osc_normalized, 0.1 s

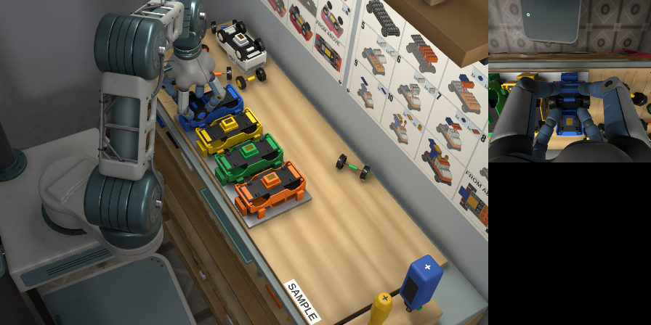R 374 164 96, 3 1 -100, 65 76 3, 48, tips 0 -34 156, 34 0 156, 0 34 156, -34 0 157. Base. Camera 51 -813 1135, 26 57 -78, 91 -42 0

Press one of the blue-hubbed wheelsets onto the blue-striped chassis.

[0.000, 0.000, 0.052, 0.000, 0.000, 0.000, 0.59, 0.000, 0.000, 0.000, 0.000, 0.000, 0.000, 0.000, 0.000, 0.000, 0.000, 0.000, 0.000, 0.000, 0.000, 0.000]
